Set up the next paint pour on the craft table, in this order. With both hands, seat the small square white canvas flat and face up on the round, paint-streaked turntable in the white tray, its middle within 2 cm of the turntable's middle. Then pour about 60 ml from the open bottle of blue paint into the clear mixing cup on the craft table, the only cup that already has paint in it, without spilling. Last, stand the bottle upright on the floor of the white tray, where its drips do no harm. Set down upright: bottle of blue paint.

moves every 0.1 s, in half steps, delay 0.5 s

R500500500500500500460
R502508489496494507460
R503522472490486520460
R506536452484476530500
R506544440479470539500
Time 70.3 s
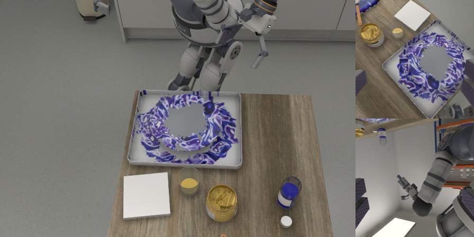C554 R436717545584521450553493585120e396719639 L533705455454581465433494574120e505678509

R508550432477466545500
R509554428475464548500
R509558424474464550460
R507558423470462552460
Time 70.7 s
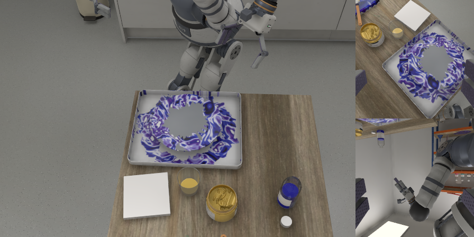C554 R437720542585526454547500588120e395719636 L533704455454581464433494574120e505678509

R506558421470462552468
R506558421472462553500e534490399
R506560421472462553500e539494402
R507558420472462553500e546492413
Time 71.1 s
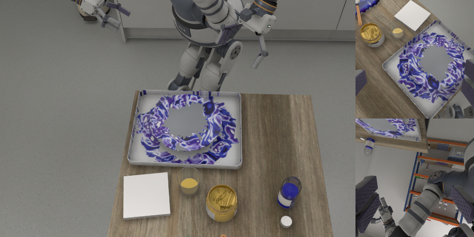C554 R438730529584544469522525594085e394715616 L533705455454581464433494574120e505678509

R506558421470464552500e546494420
R506556421470462552500
R504556420470462552500
R505556419472462553500
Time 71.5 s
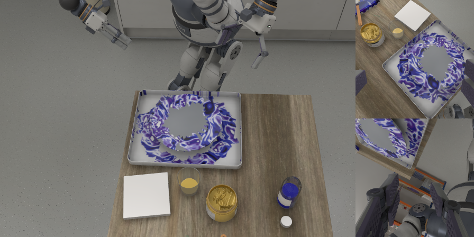C554 R440742512570569481480545587044e401712590 L533704455454581464432494574120e505678509

R503556418470462552500
R503556418469462554500
R503556418469462554500
R505552419470462552500
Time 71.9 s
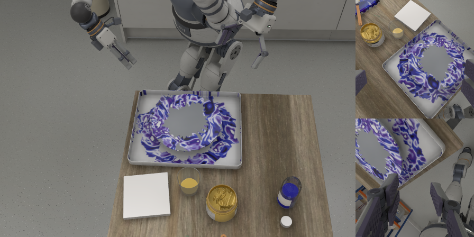C554 R441752499552584482448548571044e408712578 L533704455454581464432494574120e505678509

R505550423471462551500e543520463
R502546428472466546500
R503540438476470539500
R502532447479476534500
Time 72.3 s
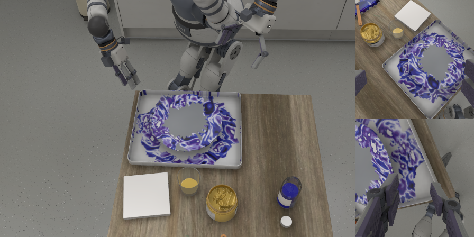C554 R442763483527593476418535545044e420713565 L533705455454581464433494574120e505678509

R502522462485482524500
hold
R497502493
hold
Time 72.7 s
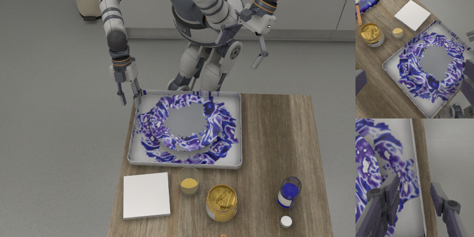C554 R444772469505593464403513518044e429716557 L533705455454581465433494574120e505678509

hold
R500500500499500502500
hold
R500514500
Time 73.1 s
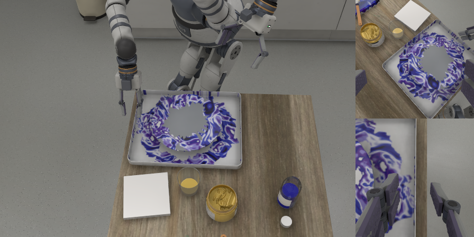C554 R444776463497590457400500507044e434719554 L533705455454581465433494574120e505678509

R498536499
R498556496
R498564496
R498560499
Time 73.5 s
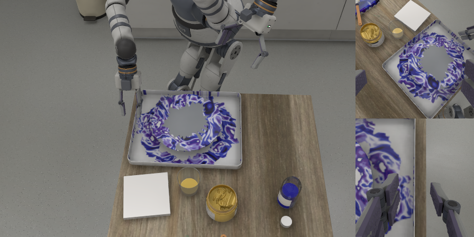C554 R444776463497590456400500507044e434719554 L533705455454581465433494574120e505678509

R500550500
R500534500
hold
R500504500
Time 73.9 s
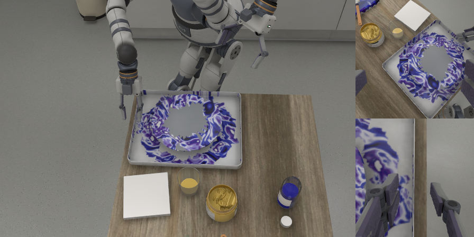C554 R444784463497590457400500507044e433721554 L533705455454581465433494574120e505678509

R500500500500500500460
R500500500500500500460
R500500500500500500460
hold
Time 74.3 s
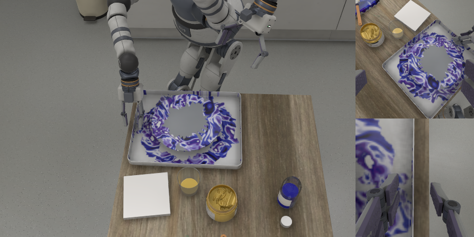C554 R443793462497590456400500507044e433726552 L533705455454581465433494574120e505678509

hold
R500500500500500500462
hold
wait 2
R497500501500500500500
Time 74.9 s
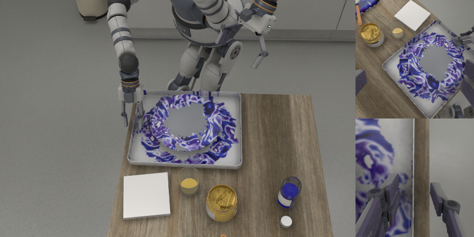C554 R443793462496590456400500507029e433726552 L533705455454581465433494574120e505678509

hold
hold
hold
R500500500
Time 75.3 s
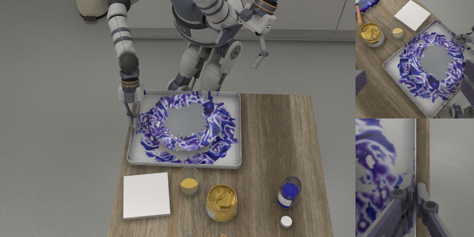C554 R444793462497590456400500508003e433726552 L533705455454581465433494574120e505678509

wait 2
Re495508501
Re487522502
Re484530504
Re484536504
Re485542502
